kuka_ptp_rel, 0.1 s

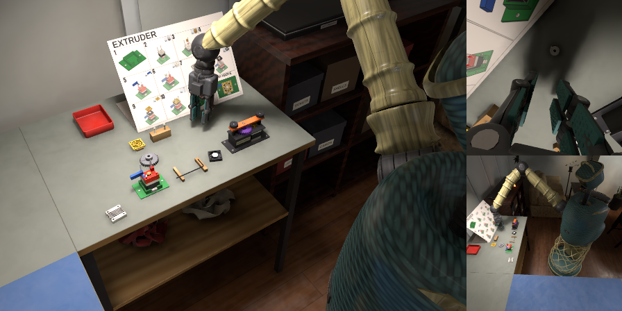R joints 150 41 -13 99 -26 -43 -93, 658 -590 48, 5 15 -99, -98 20 -2, 30. Torso joints 557. Base. Camera 293 447 895, 17 -71 -68, -97 -26 2

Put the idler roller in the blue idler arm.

PTP_REL {A1 -0.16, A2 0.40, A3 -0.14, A4 -0.33, A5 -0.16, A6 -0.03, A7 -0.33}
